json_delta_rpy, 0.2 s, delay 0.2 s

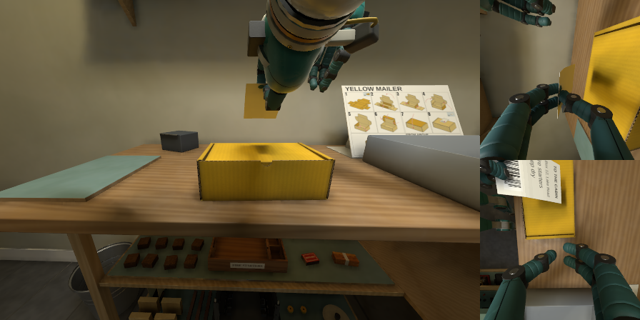R 580 -181 227, 2 18 -98, 100 2 2, 10, tips 0 -14 146, 12 13 147, -12 13 147. L 495 -49 209, 98 1 -22, -22 -1 -98, 0, tips 0 5 143, 12 -6 145, -12 -6 145. Base. Head 0 17. Camera 196 0 169, 96 0 -30, 0 -100 0

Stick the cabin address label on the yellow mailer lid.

{"right": {"position": {"x": 0.0, "y": 1.0, "z": -0.7}}, "left": {"position": {"x": 2.1, "y": 0.7, "z": -25.8}, "rotation": {"roll": 0.0, "pitch": -0.1, "yaw": 0.0}}}
